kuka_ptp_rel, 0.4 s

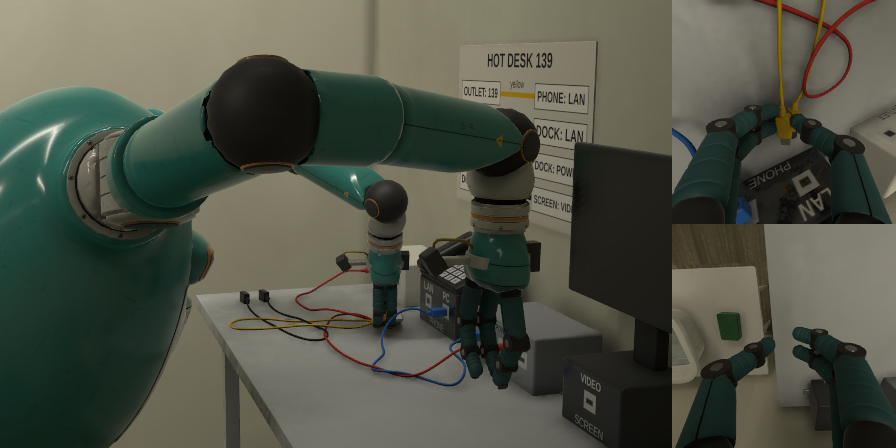R joints 113 108 -90 115 104 -82 -61, 416 -419 154, -1 1 -100, -2 100 1, 19, tips 0 -18 145, 12 17 147, -12 17 147. L joints 102 64 -87 101 -108 87 138, 535 274 24, 11 35 -93, 25 89 37, 12, tips 0 15 145, 12 -13 146, -12 -14 147. Torso joints 390. Base. Camera -21 -1316 471, 28 95 -17, 96 -28 0

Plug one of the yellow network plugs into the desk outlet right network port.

R: PTP_REL {A1 0.03, A2 -0.12, A3 0.04, A4 -0.07, A5 0.01, A6 -0.07, A7 0.06}
R: GRIP(19.1)
L: PTP_REL {A1 -1.03, A2 1.62, A3 0.58, A4 -0.79, A5 0.60, A6 -2.17, A7 -2.32}
L: GRIP(0.0)
L: SET_thumb({thumb_x 0.0, thumb_y -3.0, thumb_z -1.0})
L: SET_index({index_x 0.0, index_y 3.5, index_z -0.9})
L: SET_middle({middle_x 0.0, middle_y 3.5, middle_z -1.2})
